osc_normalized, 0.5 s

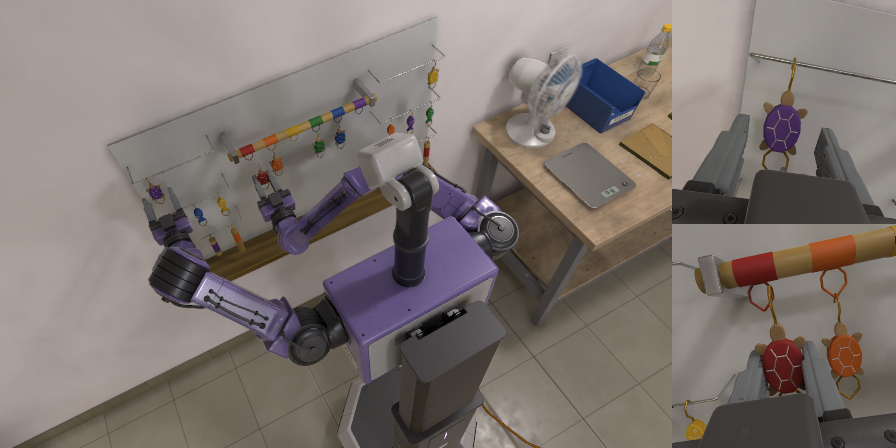R 587 139 407, 97 -2 26, -2 -100 -1, 32. L 629 418 453, 97 -2 26, -2 -100 0, 60. Base. Camera -372 308 1445, 55 -21 -81, -47 -88 -9

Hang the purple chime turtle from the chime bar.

[0.204, 0.021, -0.019, 0.000, 0.000, 0.000, 0.42, 0.079, -0.001, 0.025, 0.000, 0.010, -0.002, 0.40, 0.000, 0.000, 0.000]
